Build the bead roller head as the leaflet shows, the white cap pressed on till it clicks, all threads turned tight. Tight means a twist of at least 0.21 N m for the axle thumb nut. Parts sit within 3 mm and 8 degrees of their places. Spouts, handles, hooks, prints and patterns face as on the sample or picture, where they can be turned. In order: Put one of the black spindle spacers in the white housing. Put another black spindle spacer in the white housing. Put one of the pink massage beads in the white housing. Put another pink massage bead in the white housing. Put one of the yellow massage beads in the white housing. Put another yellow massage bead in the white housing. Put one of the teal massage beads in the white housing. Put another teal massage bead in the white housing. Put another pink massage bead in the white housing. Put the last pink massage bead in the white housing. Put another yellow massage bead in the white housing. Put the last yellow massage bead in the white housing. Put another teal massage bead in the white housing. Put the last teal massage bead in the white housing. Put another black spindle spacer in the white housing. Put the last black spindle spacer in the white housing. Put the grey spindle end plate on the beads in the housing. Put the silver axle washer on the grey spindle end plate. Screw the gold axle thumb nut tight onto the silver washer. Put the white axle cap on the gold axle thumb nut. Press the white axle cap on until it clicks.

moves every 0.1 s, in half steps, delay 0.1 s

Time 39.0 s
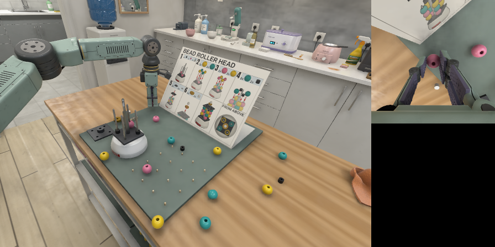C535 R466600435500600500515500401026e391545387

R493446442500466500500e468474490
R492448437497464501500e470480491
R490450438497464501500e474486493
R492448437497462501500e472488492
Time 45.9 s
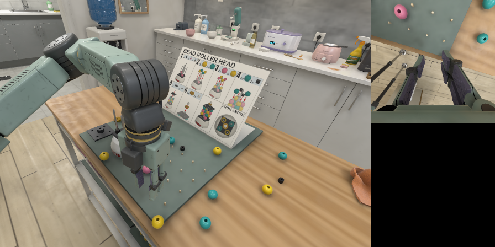C535 R484590310499600500589501454035e424537375

R523526462499510497500
R510512483
R502504497498502499500
hold
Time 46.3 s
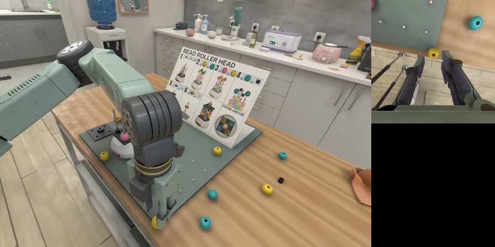C535 R489596301500600500585501447035e433539370

hold
R502514501500500500508
R503528502
R502534501
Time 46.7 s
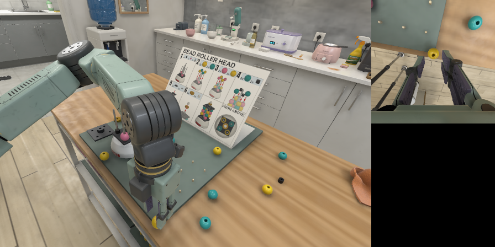C535 R490597301500600500584500446036e432540371

R500534500
R500532500
R500526500
R500514500
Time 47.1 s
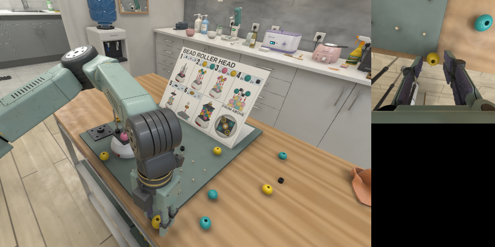C535 R490605301500600500584500446043e433543372

hold
hold
R500500500
R500500500500500500475
hold
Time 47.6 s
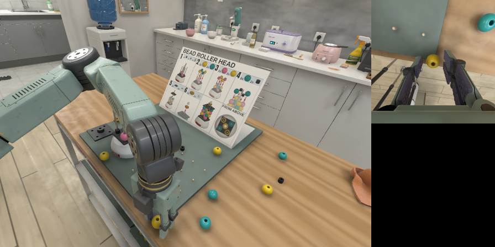C535 R490606301500600500584500446043e434544372

hold
hold
hold
hold
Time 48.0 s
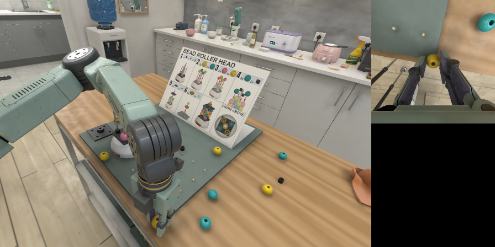C535 R490606301500600500584500446027e434544372

hold
hold
R500498500
R499482502
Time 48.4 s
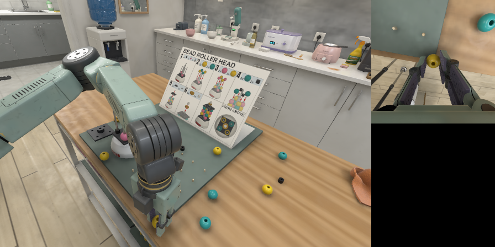C535 R490606301500600500584500446026e434544372

R498466508500502500500
R493452524500508500500e478490510
R485448540500512500500e465494519
R478446557500518500500
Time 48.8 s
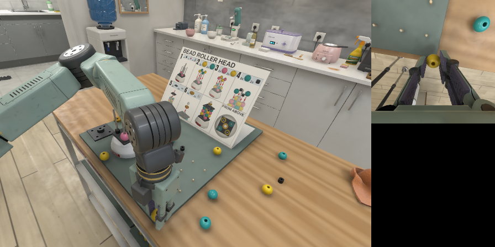C535 R489600303500600500583500444026e431542373

R473444568502524501500
R472442577502526501500
R471442579502526501500
R472442577500524500500
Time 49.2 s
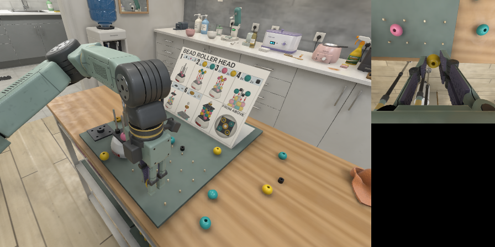C535 R484588317500600500572500431026e419541379

R472442574499524502500
R471442576501526503500
R473444575502526501500e445482506
R472442577502526501500e444478504
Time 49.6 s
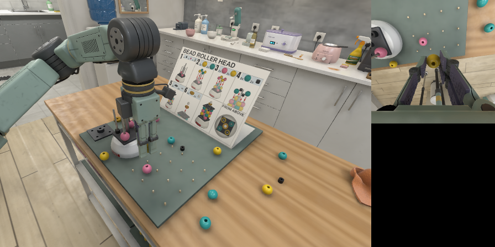C535 R477575334500600499558499419026e407541383

R471442576502524501500e445474498
R471444579502526501500e445472495
R472448577500526500500e455480497
R471458579500524500500e452478494
